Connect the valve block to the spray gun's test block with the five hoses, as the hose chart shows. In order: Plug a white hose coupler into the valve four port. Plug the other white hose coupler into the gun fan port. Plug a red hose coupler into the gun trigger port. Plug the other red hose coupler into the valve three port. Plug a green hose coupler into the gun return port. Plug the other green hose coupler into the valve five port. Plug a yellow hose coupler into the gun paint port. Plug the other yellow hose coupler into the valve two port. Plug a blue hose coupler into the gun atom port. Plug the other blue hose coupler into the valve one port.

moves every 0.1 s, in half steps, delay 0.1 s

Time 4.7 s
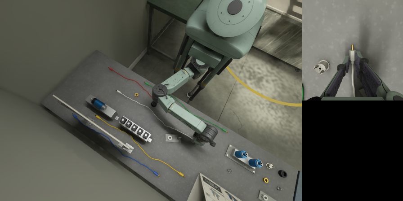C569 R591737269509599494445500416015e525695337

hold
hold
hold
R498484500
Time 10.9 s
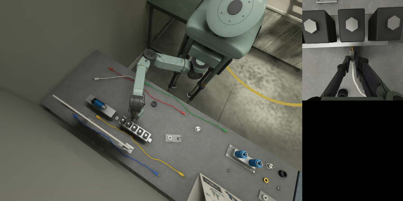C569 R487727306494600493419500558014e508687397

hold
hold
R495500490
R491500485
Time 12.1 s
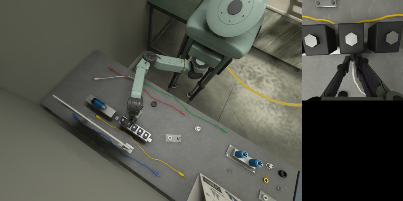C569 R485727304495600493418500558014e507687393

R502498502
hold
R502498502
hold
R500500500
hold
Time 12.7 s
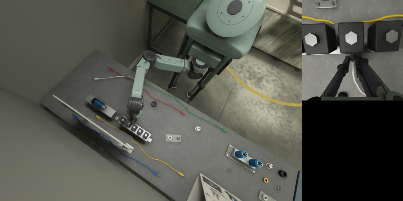C569 R486727304494600492419500558014e507687394

hold
hold
R500500502500500500513
hold
hold
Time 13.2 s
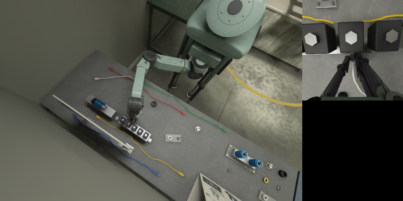C569 R486727304494600492419500558019e507687394

hold
R500498500
R502486502
R505472506
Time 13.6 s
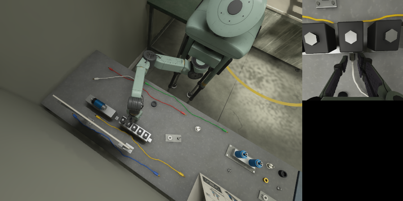C569 R486727304494600492419500558028e507687395

R503450514498502502500
R498436524494506505500
R487446537489512511500
R474474550486518519500
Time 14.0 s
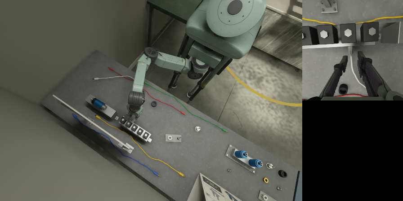C569 R486716307491599489420499560028e509683397

R465498555484520523500
R461504556482522526500
R464508551484520523500
R466508549488518523500
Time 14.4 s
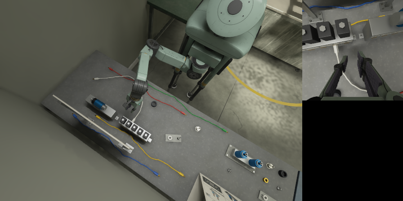C569 R478715319472594481431494572028e511682414

R473506538492514519500
R482504526493510513500
R491502513
R497500506498502502500
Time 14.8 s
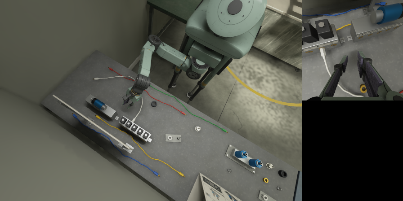C569 R474717326460589478439492578028e515684425

hold
hold
hold
B500497500
B499490500
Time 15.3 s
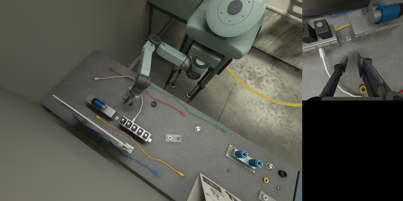C569 R474717326459588478439492579028e515684426

B498482500
B496474500
B495468500
B495463499
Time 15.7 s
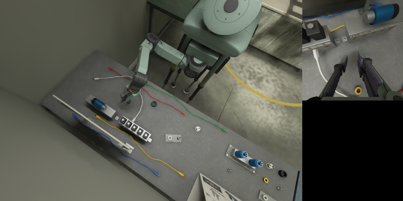C569 R469717331459588478439491579028e510684431

B495461499
B495461500
B495463500
B495465500
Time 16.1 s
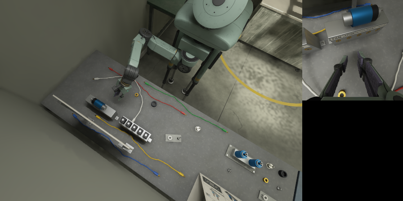C569 R456717341459589478439492579028e498684441

B495471499
B496477500
B498485500
B499493500
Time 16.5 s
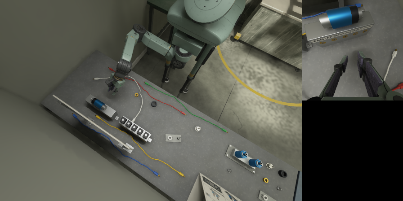C569 R446717350459589478439492579028e488684450

hold
hold
R500500500
hold
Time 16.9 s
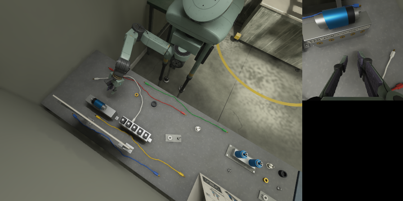C569 R445716351459588478439492579028e487684451

hold
hold
R491502511500504500500
R478504522498510500500
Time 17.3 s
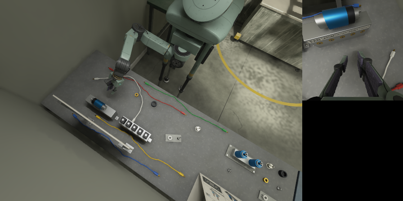C569 R445717352459588478439492579028e487684451

R461508540496516500500
R449510555496522498500
R436512568496526498500
R430512572494528499500
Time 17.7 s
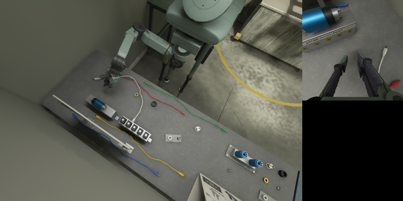C569 R436718361457588481450494586028e488686455

R430514572496530496500
R434514570499528490500
R445512561502524480500
R454510550506520473500
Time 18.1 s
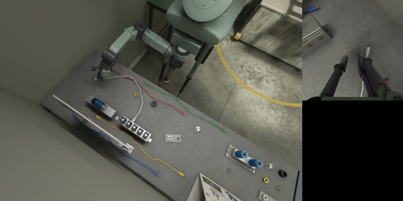C569 R422721376459590488468498595028e490688460

R463510539507516469500
R471510533507514469500
R475516530506512471500
R476522526506512475500
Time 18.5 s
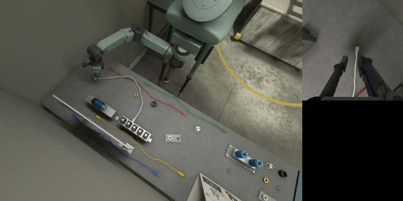C569 R414723384479598496479500598028e487687453

R483528518505510484500
R491528511501506492500
R497520506
hold
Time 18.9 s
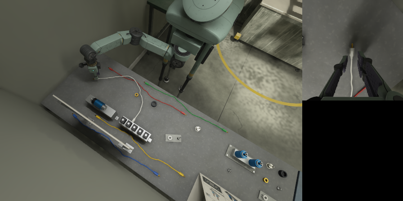C569 R411729388490599498485500599028e484689447

hold
hold
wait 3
R500514496500504500500
R499530494502506500500
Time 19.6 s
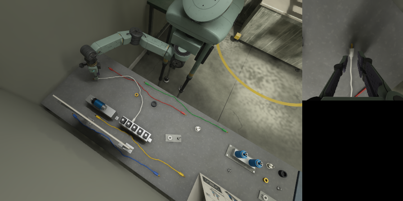C569 R411729388489599498485500599028e484689447

R497538494502506500500
R498532498
R500520500
hold
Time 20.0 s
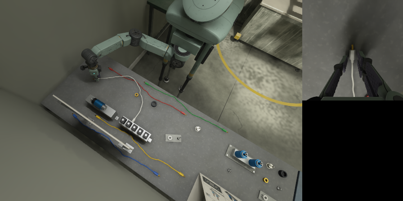C569 R411736387490599499488499599028e483692447

hold
R500500500500500500472
hold
hold
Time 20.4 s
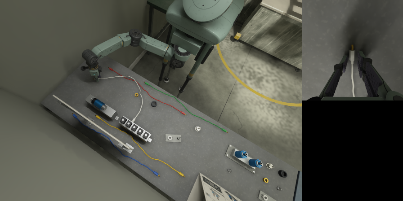C569 R411737387489599499489499599026e483693447

hold
hold
hold
hold
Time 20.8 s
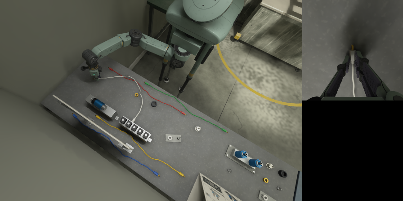C569 R411737387489599499489499599015e483693447

hold
hold
hold
R502482500
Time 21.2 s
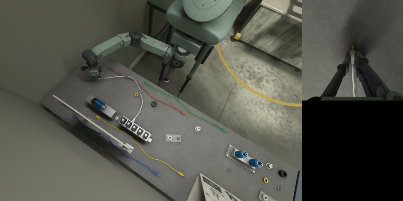C569 R411737387489599499489499599014e483693447

R504464496498498502500
R515450487499490512500
R528448477502482520500
R537450469500478526500
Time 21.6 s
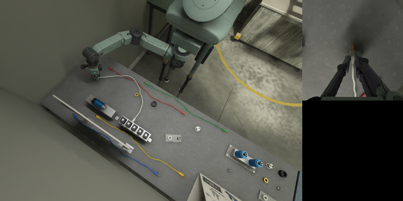C569 R413729385484599499484499599014e484690448

R541456466498476528500
R545462462496474528500e519494538
R549464458496472526500
R556468447496468522500
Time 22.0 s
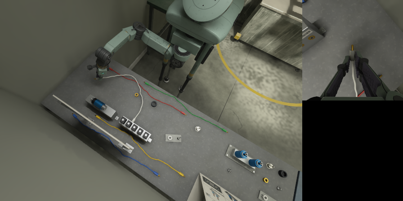C569 R422720377464593493467495594014e489686456

R563472440498466518500
R570482428501466510500
R573492421502466504500
R577504413504464498500
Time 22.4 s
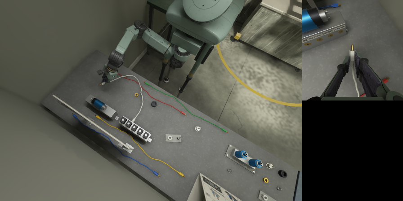C569 R436715364457588483446490584014e490684458

R575512411501466494500
R568522408499468488500
R562532410499470484500
R553542417499472484500
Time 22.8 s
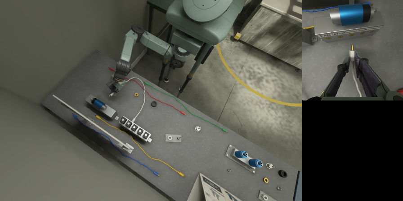C569 R451718345467591474427493568014e486684449

R544546428497476486500
R528546453497482490500
R513538483500490496500
R504524498
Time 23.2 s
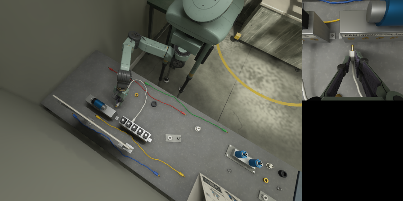C569 R459728332479593469417500556014e481690439

hold
hold
R498500500
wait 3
R500498498502500498500
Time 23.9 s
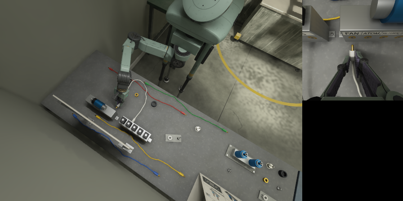C569 R459730332479593469417500556014e481692439

R498496496508500495500
R495496492513500491500
R493496489517502488500
R493494487521504486500
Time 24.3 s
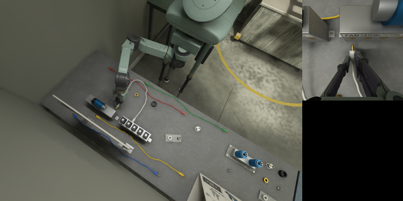C569 R458729331484596475417500556014e480690435

R493490487523502486500
R493492487519502488500
R491494487513502491500
R491498485
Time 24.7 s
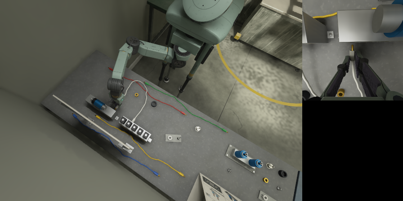C569 R457728328493599490418500557014e480686422

R491498485502500500500
hold
hold
hold
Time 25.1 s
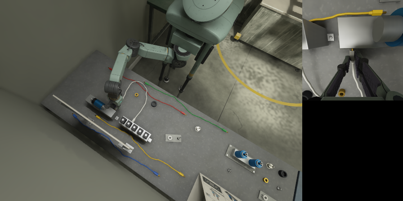C569 R455727326495600492418500557014e480685417

R493500491
R489500485
R486500481
R486500481
R486500481
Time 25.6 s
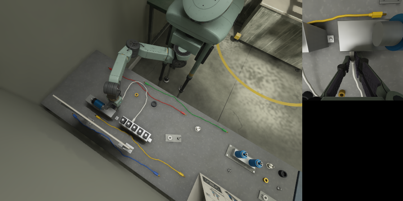C569 R454727325495600493418500557014e480685415

hold
R493500493
R498500498
R500500502
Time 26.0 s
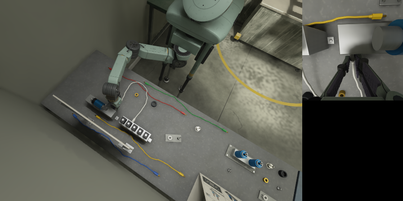C569 R454727324495600493418500557014e480685413

R502500504
hold
hold
R500500500
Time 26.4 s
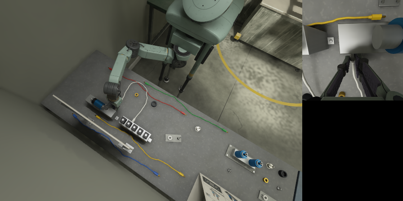C569 R454728324494599491418500557014e479685415

hold
hold
hold
R500500502500500500513
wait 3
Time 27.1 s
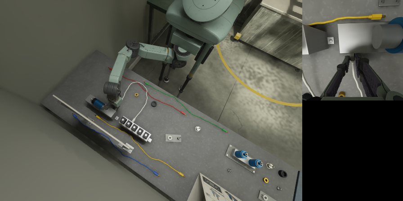C569 R454728324494599491418500557019e480686415

R500498500
R502486504
R505470510
R504460524494508505500
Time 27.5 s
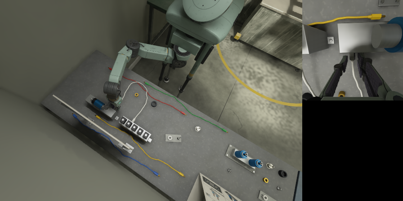C569 R454727325494599491418500557028e480685416

R499460540489516509500
R491474555485524513500
R487492559483528516500
R483506560481530518500
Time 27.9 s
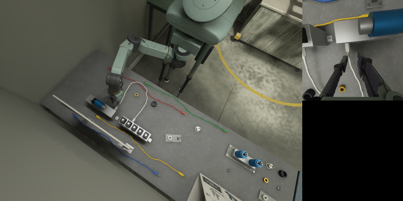C569 R454719332487598486424499565028e481681427

R483508562481532518500
R484506566485534515500
R484504568487534513500
R482504572489536511500
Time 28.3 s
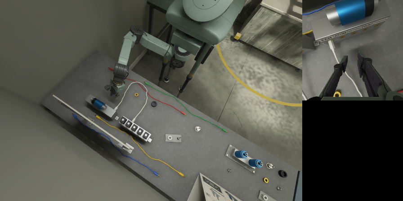C569 R451720345470593479441500581028e485682445

R481504576489538507500
R483502576490538501500
R483502576492538499500
R482500574494538497500
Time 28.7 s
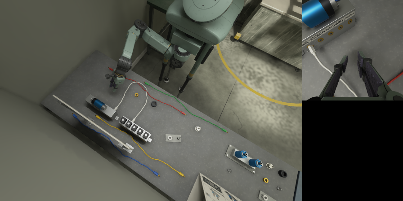C569 R447721361460589480465505594028e491683460

R483502578494540495500
R483502578495540490500
R482502574497538488500
R483504576499538486500
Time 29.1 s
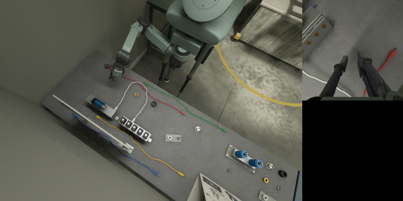C569 R443721377458590487493510599028e497683469

R484506574501536484500
R486506569504534480500
R487504563504532476500
R489506561504532476500
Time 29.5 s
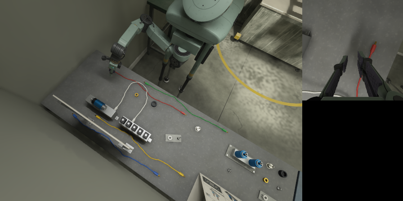C569 R440722392468595497520510598028e500682472

R489508559504530476500
R490514551502530478500e496508498
R490522545500530482500e496516502
R493528533501524488500
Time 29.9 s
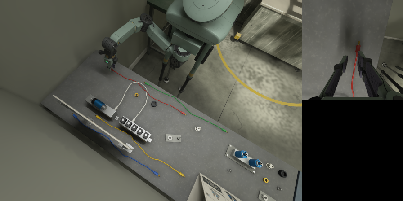C569 R438724404485599504542503591028e500682472

R496528520501518494500
R499518508500510500500
hold
R500500500
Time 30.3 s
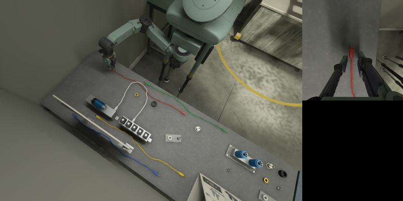C569 R437729409491599506555500584028e500685473

hold
hold
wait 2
R500514496
R497530494500498498500
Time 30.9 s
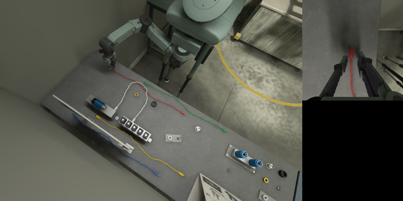C569 R437729409491599506555500584028e500685473

R497538494
R500534496
R500520498
hold
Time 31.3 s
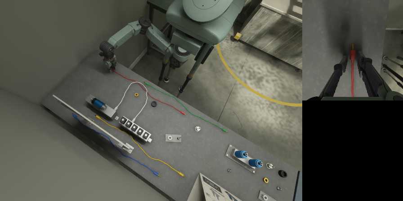C569 R437736408492599506554500584028e499688473

hold
R502500500500500500473
hold
hold
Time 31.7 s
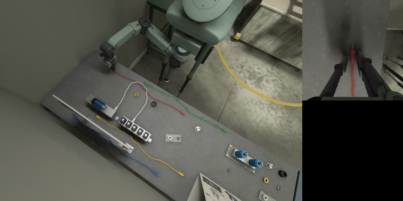C569 R437737408492599506554500584024e499688473

hold
hold
hold
hold
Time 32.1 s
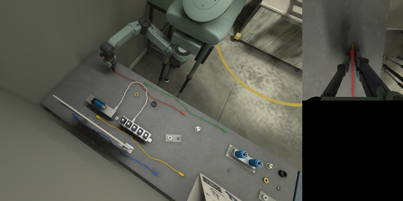C569 R437737408492599506554500584015e499688473

hold
hold
hold
R500484500
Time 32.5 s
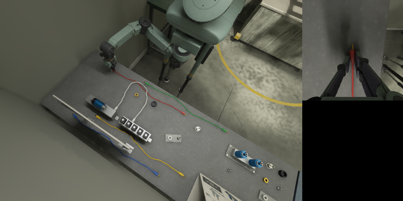C569 R437737408492599506554500584015e499688473

R498466498500496502500
R497448492503488508500
R497440484503480514500
R494438476504474520500
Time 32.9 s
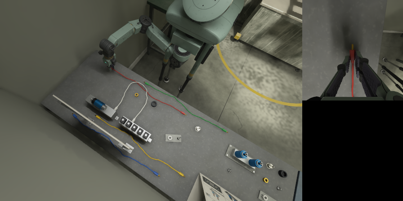C569 R436729407488599506549501587015e499685473

R494442474504470522500
R494446474502470522500
R494448472502468522500
R491450471502468520500
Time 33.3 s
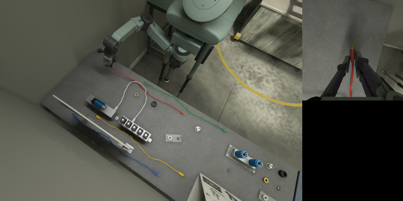C569 R435717401471596504529505596015e501679472

R491454469502466518500
R491460465501466516500
R493464462503464514500
R490470459505464512500
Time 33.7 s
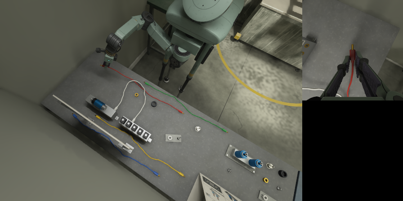C569 R433707395459591497504505600015e502677472

R488476457507464509500
R488484457509464507500
R490492455510464505500
R490498453510464505500
